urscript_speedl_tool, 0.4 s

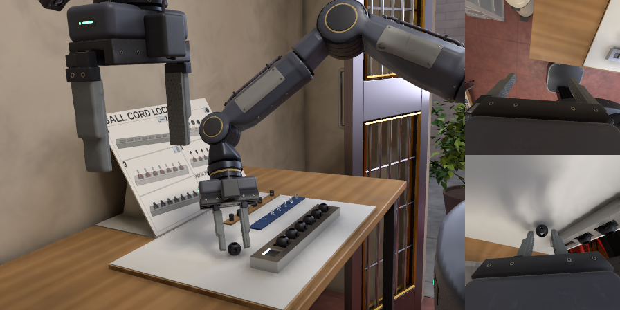R -13 333 799, 9 87 -49, 99 0 17, 35. L -86 72 418, 0 100 0, 45 0 89, 110. Camera 369, -1 20 98, 100 5 0

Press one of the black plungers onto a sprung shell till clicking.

speedl(in_tool([0.001, 0.000, 0.003, 0.00, 0.00, 0.00]), a=5) # right
rq_move(209) # right
speedl(in_tool([0.000, 0.000, 0.000, 0.00, 0.00, 0.00]), a=5) # left
rq_move(0) # left
